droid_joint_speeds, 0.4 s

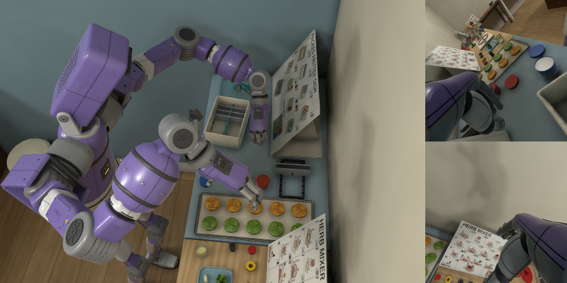R joints 133 28 -74 83 -100 100 -127, 520 -86 509, 0 0 -100, 100 0 0, 96, tips 15 -12 123, 21 106 124, 4 106 125, -13 107 122. L joints 79 74 -80 83 125 -58 -93, 448 365 94, 17 0 -98, -16 99 -3, 13, tips 15 -33 125, 23 -60 126, 6 -61 126, -10 -40 66. Torso joints 503. Base. Camera 717 -549 1395, -27 53 -81, 93 35 -8

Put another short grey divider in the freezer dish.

[0.00, 0.00, 0.00, 0.00, 0.00, 0.00, 0.00, 0.00, 0.000, 0.000, 0.000, 0.000, 0.000, 0.000, 0.000, 0.000, 0.000, 0.000, 0.000, 0.000, 0.14, -0.72, 0.01, -0.68, -0.23, 0.00, 0.25, 0.86, 0.000, 0.000, 0.000, 0.000, 0.000, 0.000, 0.000, 0.000, 0.000, 0.000, 0.000, 0.000, 0.000, 0.000, 0.000, 0.000]
